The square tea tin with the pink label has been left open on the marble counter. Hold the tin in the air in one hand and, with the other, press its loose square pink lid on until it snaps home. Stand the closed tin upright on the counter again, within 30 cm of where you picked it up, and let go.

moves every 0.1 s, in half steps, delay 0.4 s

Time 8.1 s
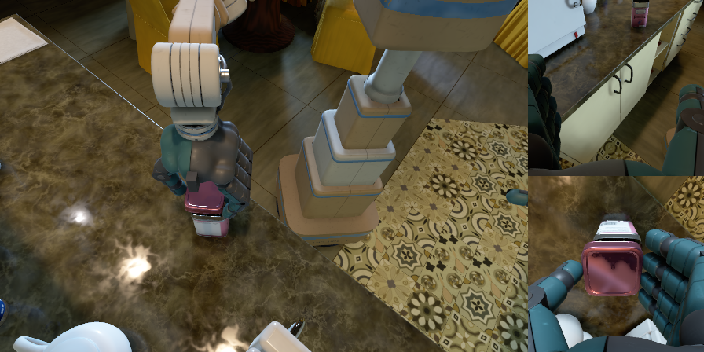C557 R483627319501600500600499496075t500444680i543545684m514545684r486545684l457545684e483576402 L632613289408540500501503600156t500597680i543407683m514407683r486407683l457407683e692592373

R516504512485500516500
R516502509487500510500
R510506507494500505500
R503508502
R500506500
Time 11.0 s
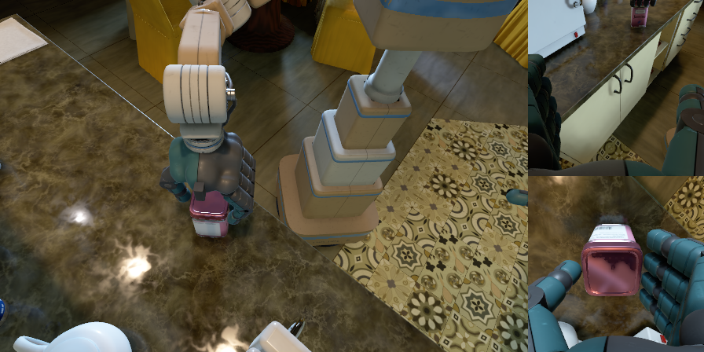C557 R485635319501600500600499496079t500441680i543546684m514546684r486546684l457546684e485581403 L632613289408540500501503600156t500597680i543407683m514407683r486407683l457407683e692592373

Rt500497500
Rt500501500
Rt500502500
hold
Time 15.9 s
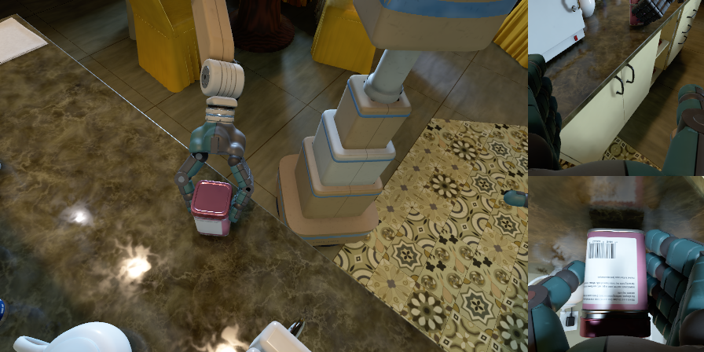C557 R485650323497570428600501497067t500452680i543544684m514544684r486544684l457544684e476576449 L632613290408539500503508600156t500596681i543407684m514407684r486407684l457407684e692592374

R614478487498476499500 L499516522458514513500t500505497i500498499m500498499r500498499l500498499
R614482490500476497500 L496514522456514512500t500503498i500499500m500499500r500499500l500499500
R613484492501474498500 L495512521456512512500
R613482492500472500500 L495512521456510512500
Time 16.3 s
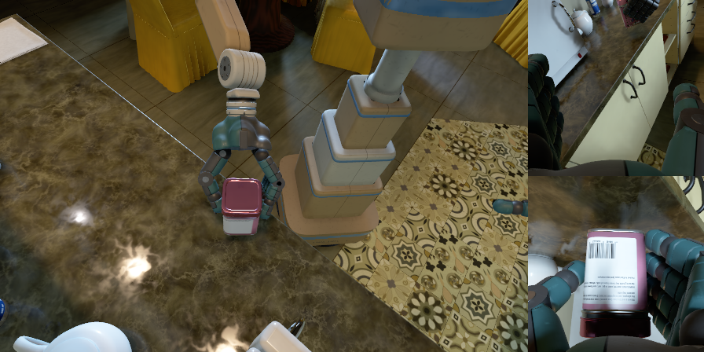C557 R503641320506570429600501510067t500452680i543544684m514544684r486544684l457544684e476577446 L632617293405530499511538592154t500590683i543410684m514410684r486410684l457410684e693596377

R615482493498472499500 L493514522455508514500
R616482494500472497500 L491512523455508514500
R614484495501472498500 L491512523453508513500
R614482495501470498500 L490508520453508513500
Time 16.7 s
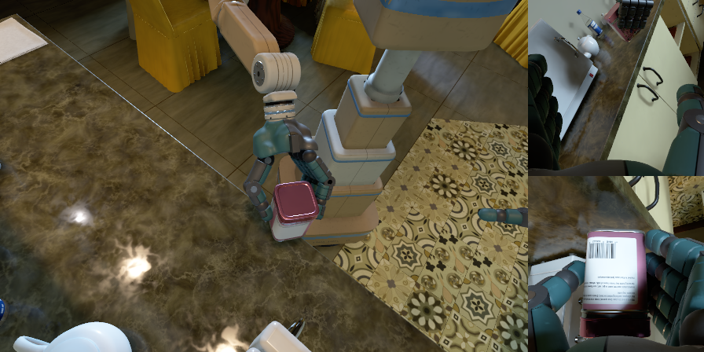C557 R524638317517570431597501525067t500452680i543544684m514544684r486544684l457544684e486594441 L632620297402521501515565575156t500593681i543408683m514408683r486408683l457408683e693599380

R614482495501470498500 L490508520454506511500
R614482495501470498500 L489506519456504512500
R610482497501470498500 L486506519459504512500
R597484497500474497500 L480506517468502509500
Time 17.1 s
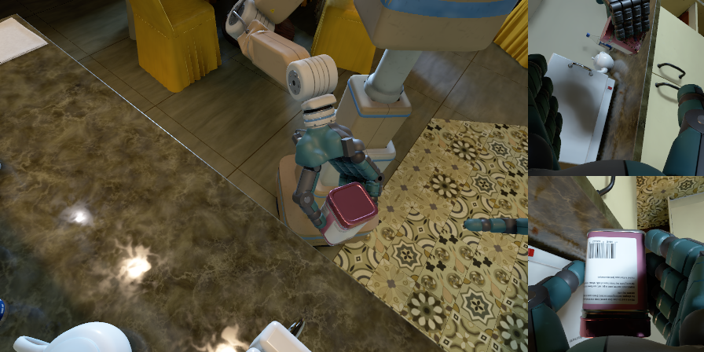C557 R550635315532570436589501545067t500452680i543544684m514544684r486544684l457544684e503612432 L630624301401512501511588547156t500594680i543408684m514408684r486408684l457408684e691602383

R578486498500478497500 L471504519479502505500
R557488500501484498500 L458502516489502502500
R539490501500488500500 L443498513497500500500
R520492503 L438496509
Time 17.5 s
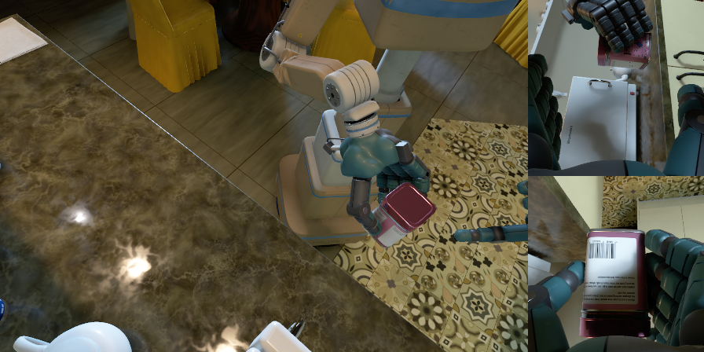C557 R578632313547570446575501567067t500452680i543544684m514544684r486544684l457544684e525623420 L626627304400502503502599510156t500594680i543408684m514408684r486408684l457408684e689604383

L440496508
L442496507
L445496507
L454494505
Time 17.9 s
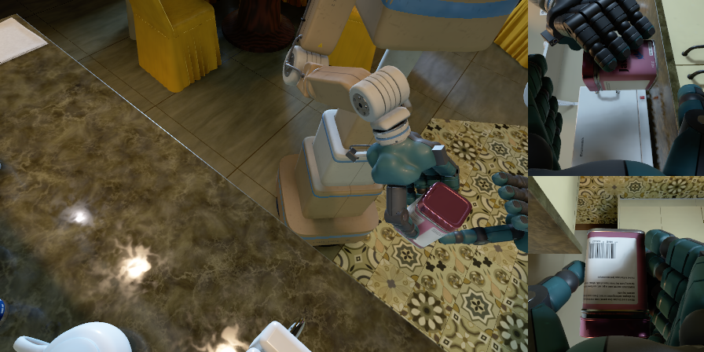C557 R592631313554570453565501576067t500452680i543544684m514544684r486544684l457544684e538625414 L617628306400500503500600500156t500594680i543408684m514408684r486408684l457408684e684606385

L468494506
L484496505
hold
hold
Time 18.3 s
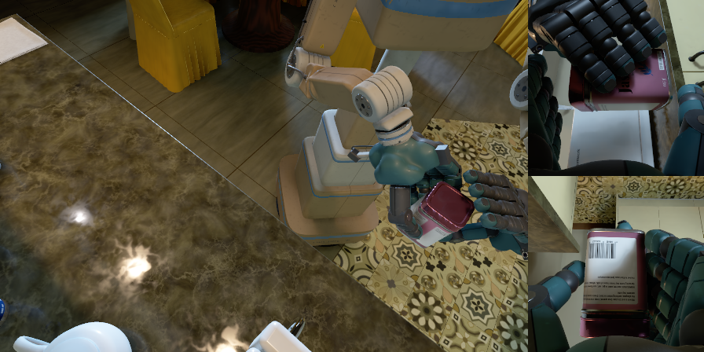C557 R593630313554570453565501576066t500452680i543544684m514544684r486544684l457544684e539626414 L605628307400500503500600500156t500594680i543408684m514408684r486408684l457408684e676607386

L504494505
hold
hold
hold
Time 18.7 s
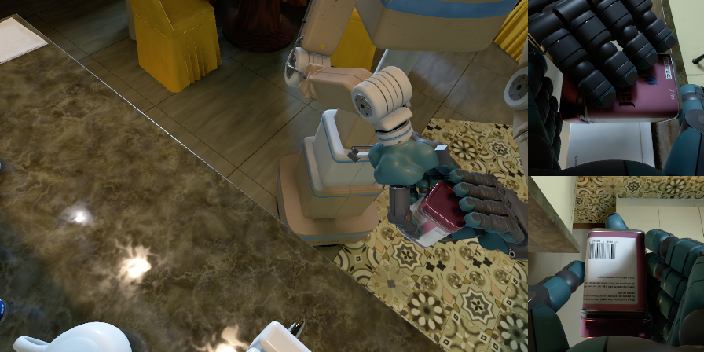C557 R592630313554570453565501576066t500452680i543544684m514544684r486544684l457544684e539626414 L599628307400500503500600500156t500594680i543408684m514408684r486408684l457408684e673607386

R500498503
hold
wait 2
L502496504t500494500i500505500m500505500r500505500l500505500
L501498506t500489500i500511500m500511500r500511500l500511500
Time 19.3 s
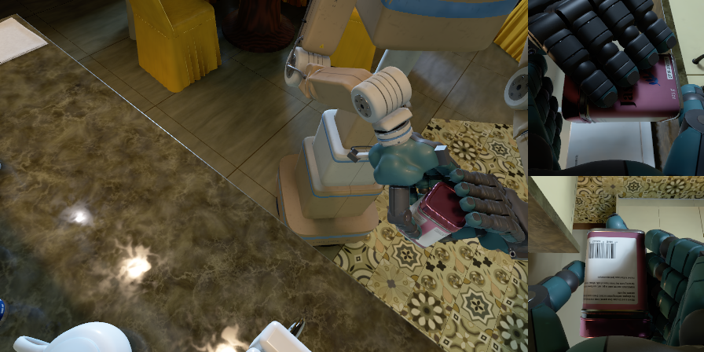C557 R592631313554570453565501576066t500452680i543544684m514544684r486544684l457544684e539626414 L599628307400500503500600500156t500594680i543408684m514408684r486408684l457408684e673607386

L502500507t500488500i500511500m500511500r500511500l500511500
L502500507t500489500i500511500m500511500r500511500l500511500
Lt500490500i500511500m500511500r500511500l500511500
L502498504t500490500i500511500m500511500r500511500l500511500
Lt500490499i500511499m500511499r500511499l500511499
Lt500490500i500511500m500511500r500511500l500511500
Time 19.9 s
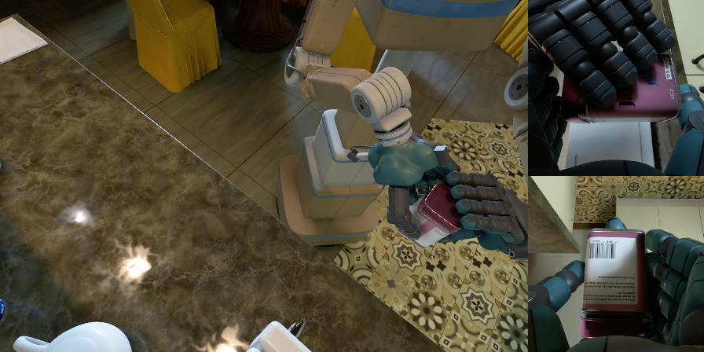C557 R592631313554570453565501576066t500452680i543544684m514544684r486544684l457544684e539626414 L599629307400500503500600500142t500586681i543418684m514418684r486418684l457418684e673607386

L502498507t500503500i500511500m500511500r500511500l500511500
L502502507t500496500i500500501m500500501r500500501l500500501
L504506505t500486502i500502501m500502501r500502501l500502501
L504510505t500474502i500505501m500505501r500505501l500505501
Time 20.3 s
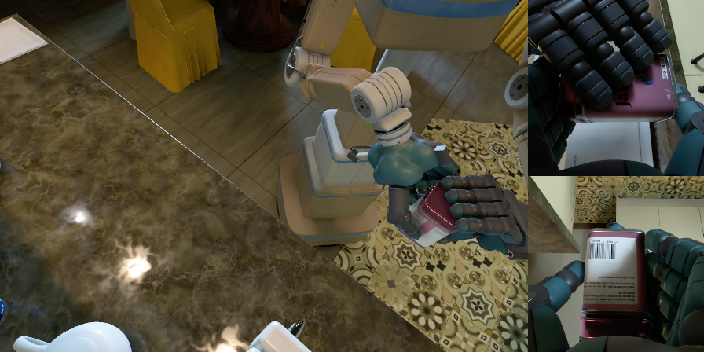C557 R592631313554570453565501576066t500452680i543544684m514544684r486544684l457544684e539626414 L599629307400500503500600500120t500576681i543429684m514429684r486429684l457429684e673607386

L504510505t500476501i500510500m500510500r500510500l500510500
L502510507t500478500i500513500m500513500r500513500l500513500
L502508507i500514500m500514500r500514500l500514500
L502508507
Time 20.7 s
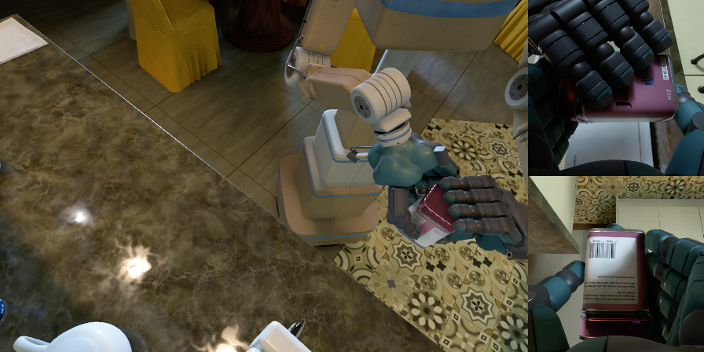C557 R592631313554570453565501576067t500452680i543544684m514544684r486544684l457544684e539626414 L599630307400499503499600500114t500573681i543432684m514433684r486432684l457432684e673606385

L505508506
hold
hold
hold
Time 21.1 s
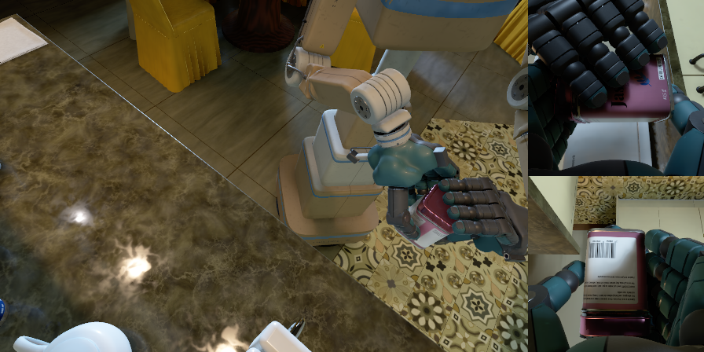C557 R592632313554570453565501576067t500452680i543544684m514544684r486544684l457544684e540626414 L599631307400499503499600500110t500567681i543431683m514431683r486431683l457431683e673605384

L504500508
L504494508i500515501m500515501r500515501l500515501
L502490507
L502490507
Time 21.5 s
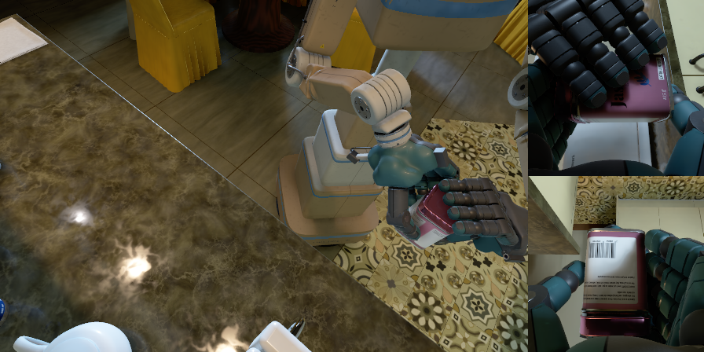C557 R592632312554570453565501576067t500452680i543544684m514544684r486544684l457544684e540626414 L599632307400499503499600500110t500567681i543431683m514431683r486431683l457431683e673605384

R500496503500500500500 L502492507
Li500513501m500513501r500513501l500513501
hold
Li500512501m500512501r500512501
